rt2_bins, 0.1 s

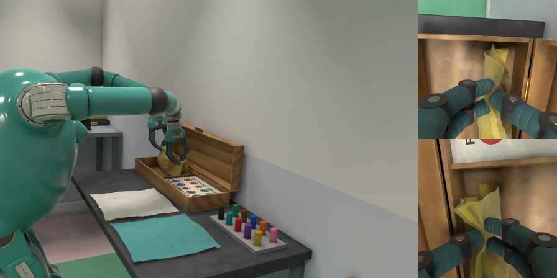R 581 52 93, 17 1 -98, -99 0 -17, 0, tips 0 -11 143, 12 4 145, -12 6 146. L 563 218 118, 14 0 -99, 99 -1 14, 0, tips 0 10 143, 12 -1 145, -12 -1 145. Base. Camera -88 -1377 508, 49 85 -19, 87 -48 6

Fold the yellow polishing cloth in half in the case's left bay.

0 125 128 126 128 129 128 255 128 128 128 128 128 128 128 128 128 125 128 125 128 130 128 255 128 128 128 128 128 128 128 128 128 128 128 128
